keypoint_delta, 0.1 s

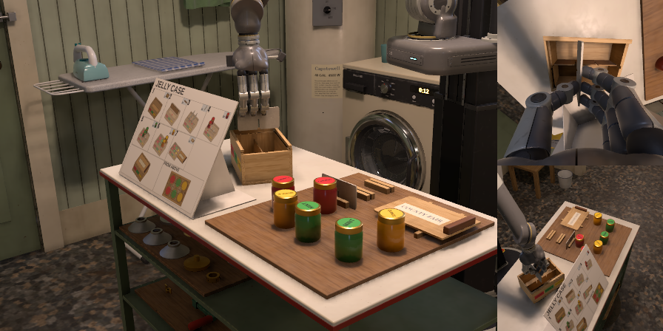R -7 427 1716, 2 100 -7, 16 -8 -98, 0, tips 0 -12 175, 30 9 178, 0 9 178, -30 9 178. Base. Camera 610, -1 33 94, 100 4 0

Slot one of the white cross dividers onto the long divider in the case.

R498505503497500500497500500t500517492i500490496m500492497r500490496 B500500500
